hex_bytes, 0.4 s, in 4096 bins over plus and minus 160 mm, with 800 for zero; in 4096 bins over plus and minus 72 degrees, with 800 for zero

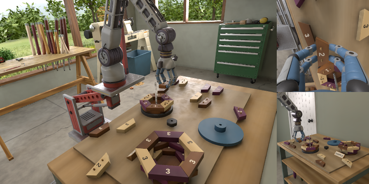R 122 380 876, 0 100 1, 68 1 -73, 28, tips 18 -22 146, 18 22 146, -18 22 147, -18 -22 146. Base. Camera 472, -4 43 90, 100 8 0

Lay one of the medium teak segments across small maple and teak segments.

3BB7606EA801804A06E7280083A7EE8007A97E78007B67E68008557E7800800800
